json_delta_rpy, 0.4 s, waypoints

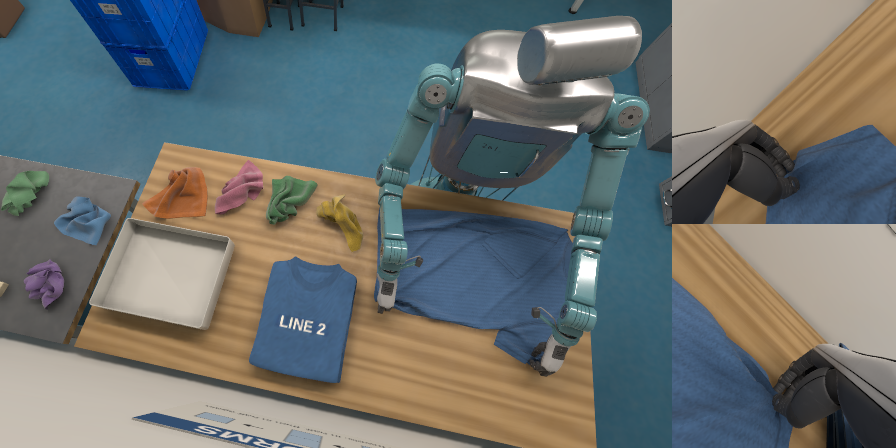R 590 -253 794, 0 -1 -100, 100 0 0, 0, tips 16 44 120, 21 56 123, 4 56 123. L 673 223 795, 1 0 -100, -100 0 -1, 9, tips 15 -35 124, 21 -59 125, 4 -59 125. Base. Camera 816 -358 1982, -36 -8 -93, -20 98 -1

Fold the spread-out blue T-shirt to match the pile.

{"right": {"position": {"x": 0.0, "y": 0.0, "z": -4.0}, "rotation": {"roll": 0.0, "pitch": 0.1, "yaw": 0.0}, "thumb": {"thumb_x": 1.9, "thumb_y": 12.6, "thumb_z": -4.8}, "index": {"index_x": -1.2, "index_y": -11.5, "index_z": -3.9}, "middle": {"middle_x": -0.2, "middle_y": -4.0, "middle_z": -0.7}}, "left": {"position": {"x": -1.4, "y": 0.2, "z": -6.5}, "rotation": {"roll": 0.0, "pitch": 0.5, "yaw": 0.0}, "grip": 0.00, "thumb": {"thumb_x": 2.9, "thumb_y": -25.5, "thumb_z": -10.9}, "index": {"index_x": -0.4, "index_y": 15.4, "index_z": -6.6}, "middle": {"middle_x": 0.0, "middle_y": 8.5, "middle_z": -4.3}}, "base": {"forward": -0.1, "left": -0.2, "turn_left": 0.0}}
